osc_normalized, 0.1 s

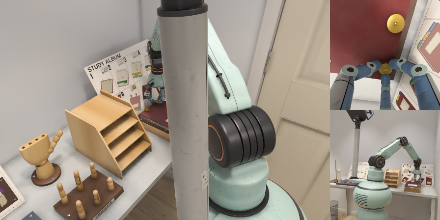R 506 -248 828, 0 0 -100, 99 -16 0, 19, tips 0 -17 147, 16 7 146, -15 10 146. Base. Camera -217 412 1482, 58 -57 -59, -69 -72 1

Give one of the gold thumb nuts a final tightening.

[-0.002, 0.000, 0.000, 0.000, -0.006, -0.047, 0.94, 0.000, 0.000, 0.000, -0.003, 0.008, -0.003, -0.005, -0.007, -0.002, 0.000, 0.000, 0.000]
